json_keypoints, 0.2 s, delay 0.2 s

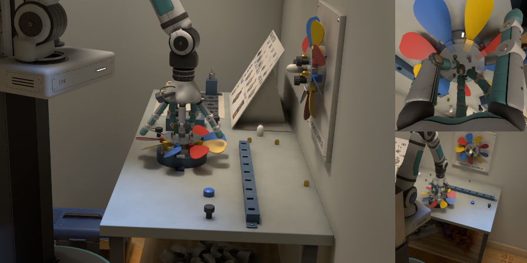R 453 98 82, -1 1 -100, -43 90 1, 24, tips 0 -19 143, 104 -34 137, 12 16 143, -12 17 143, -102 -33 138. Camera 1183 -1358 614, -40 86 -31, 90 43 3
{"arm": {"points": [454.4, 96.7, 202.4, 462.8, 78.4, 82.1, 444.1, 117.7, 82.7], "thumb": [0.0, -18.9, 142.9], "index": [103.6, -33.8, 137.3], "middle": [11.6, 16.1, 143.5], "ring": [-12.2, 16.7, 143.2], "little": [-102.1, -33.2, 138.0]}}

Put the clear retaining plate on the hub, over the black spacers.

{"arm": {"points": [453.9, 96.7, 222.1, 466.1, 70.4, 101.7, 439.8, 125.7, 102.5], "thumb": [0.0, -29.4, 146.7], "index": [109.4, -35.4, 132.1], "middle": [16.2, 22.8, 147.0], "ring": [-16.9, 22.7, 146.6], "little": [-112.1, -36.2, 130.0]}}
